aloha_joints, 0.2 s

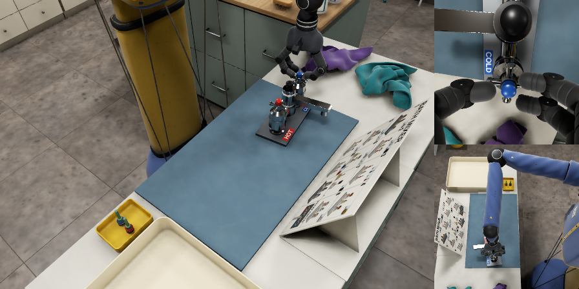R joints 94 8 -113 108 -67 -3 -8, 599 111 140, 0 0 -100, -96 -29 0, 24, tips 0 -24 158, 15 23 160, -15 22 160. Torso joints 898. Camera 1189 -670 885, -54 39 -74, 64 76 -7
[1.641, 0.137, -1.976, 1.887, -1.177, -0.055, -0.137, 0.16, 0.000, -0.024, 0.158, 0.015, 0.023, 0.160, -0.015, 0.022, 0.160, 0.898]

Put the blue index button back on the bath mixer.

[1.655, 0.141, -1.963, 1.905, -1.189, -0.044, -0.122, 0.28, 0.000, -0.036, 0.161, 0.015, 0.035, 0.164, -0.015, 0.035, 0.164, 0.898]
